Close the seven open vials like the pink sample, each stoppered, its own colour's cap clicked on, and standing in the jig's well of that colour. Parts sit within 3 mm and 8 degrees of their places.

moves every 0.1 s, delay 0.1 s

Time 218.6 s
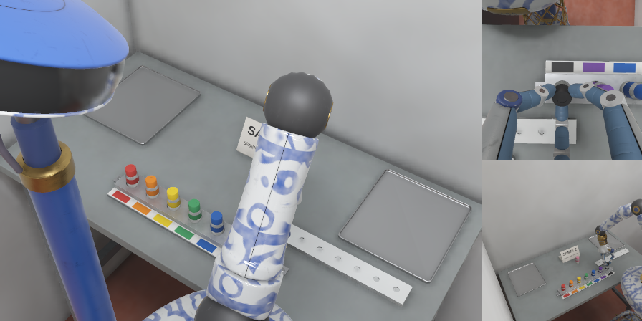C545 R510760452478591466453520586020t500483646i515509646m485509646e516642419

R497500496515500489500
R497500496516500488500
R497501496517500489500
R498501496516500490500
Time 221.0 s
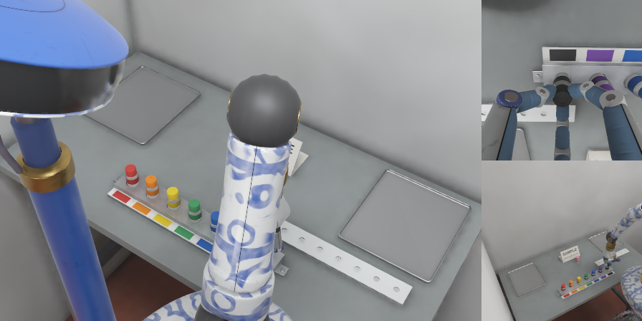C545 R509761450500600500456500590018t500484645i515509645m486509645e504631404

hold
hold
R500503500t500516491i478488486m521487486
R500505500t500499500i499500500m501500500
R500504500i501500500m500501500
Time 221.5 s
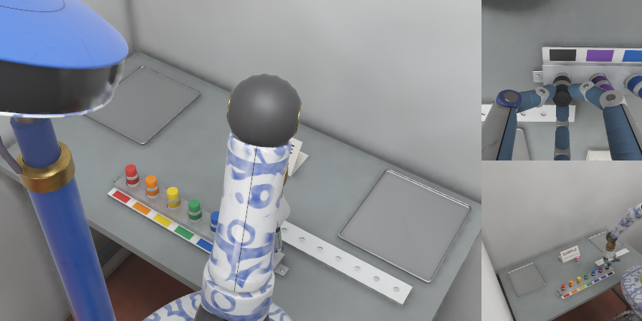C545 R509762450500600500456500590018t500484645i515509645m486509645e504631404

Rt500499500i501501500m500501500
Rt500499499i501500499m499501499
Rt500498499i501501499m499501499
Rt500494500i504502500m495503500
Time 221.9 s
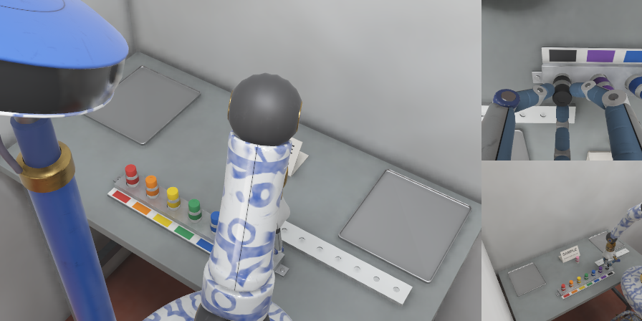C545 R509763450500600500456500590023t500481646i518510646m484511646e505632405

R500498500t500494501i505503501m494502501
R500487500
R500473500
R500459499
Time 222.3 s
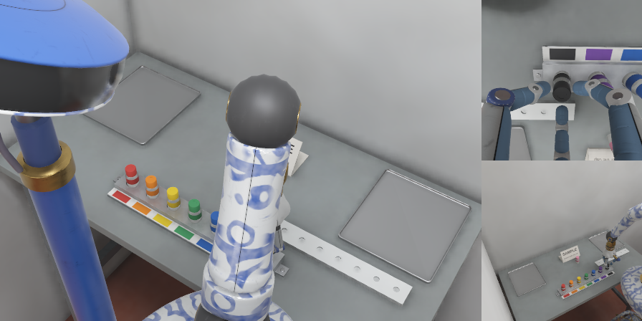C545 R509759450500600500456500590035t500475646i522513646m478513646e504631403

R500451499
R500456500
R500468500
R500483501
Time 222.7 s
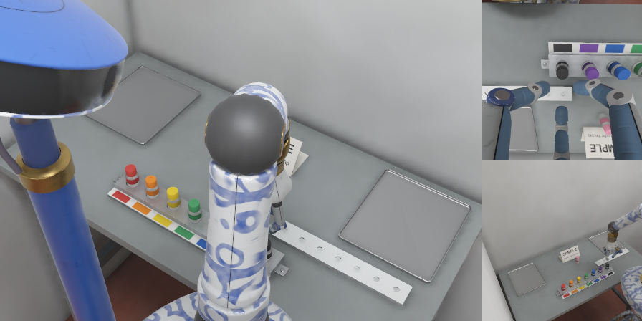C545 R509740450500600501456500590036t500474646i523513646m478513646e498626388

hold
hold
hold
hold
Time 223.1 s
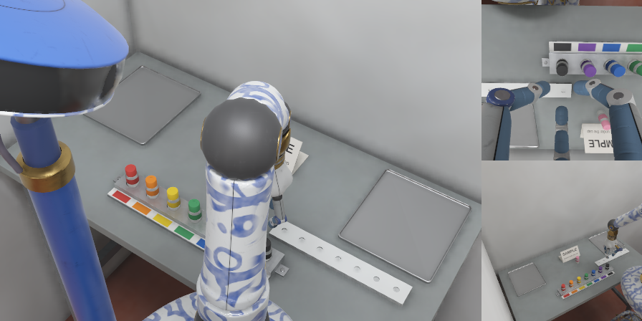C545 R509738450500600500456500590036t500474646i523513646m478513646e497625386

hold
hold
hold
hold
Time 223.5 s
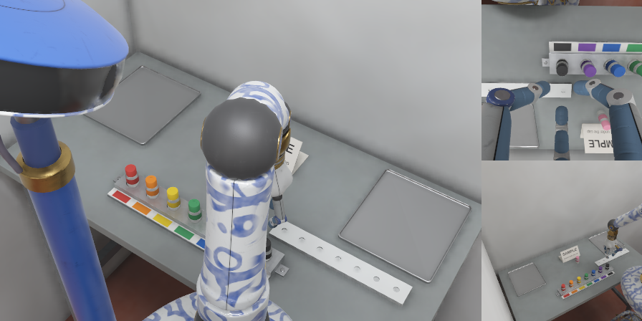C545 R509738450500600500455500590036t500474646i523513646m478513646e497625386

hold
hold
hold
hold
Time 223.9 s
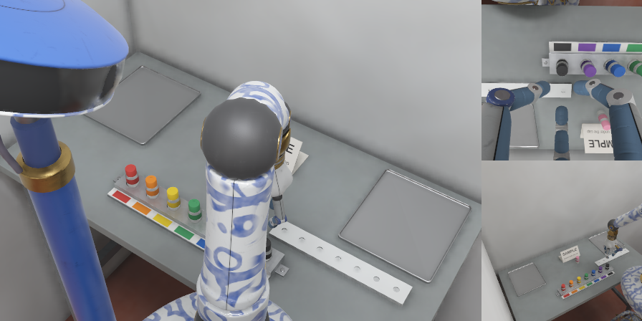C545 R509738450500600500455500590036t500474646i523513646m478513646e497625386

done
